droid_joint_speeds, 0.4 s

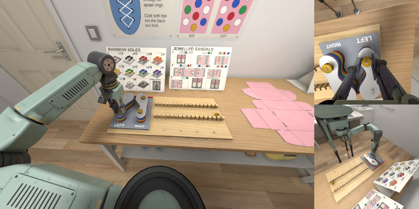R joints -88 100 73 113 74 102 163, 597 220 92, 0 0 -100, 19 98 0, 27. Torso joints 584. Base. Head 3 45. Camera 237 4 496, 71 4 -71, 5 -100 0

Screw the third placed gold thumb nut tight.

[-0.05, 0.19, 0.12, -0.01, -0.12, -0.18, -1.73, 0.67, 0.000, 0.000, 0.000, 0.000, 0.00, 0.00]
